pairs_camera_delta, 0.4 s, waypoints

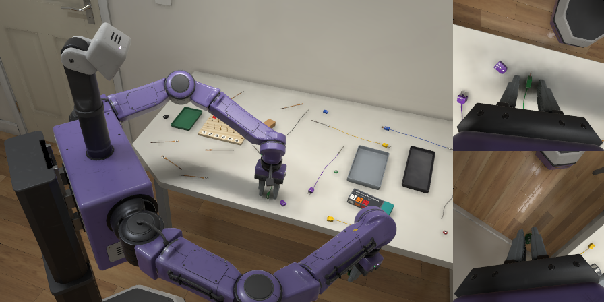R 326 321 1149, -8 71 70, -51 -63 59, 15. L 143 141 1481, 0 77 64, -95 -20 23, 38. Base. Camera 1078, 0 -76 -65

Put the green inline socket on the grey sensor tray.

R: position x=+26 y=+29 z=-33 rotation rx=-4.1 ry=+6.1 rz=-0.3 grip=-15 | L: position x=+0 y=-41 z=-35 rotation rx=+0.0 ry=+0.1 rz=+0.0 grip=+8
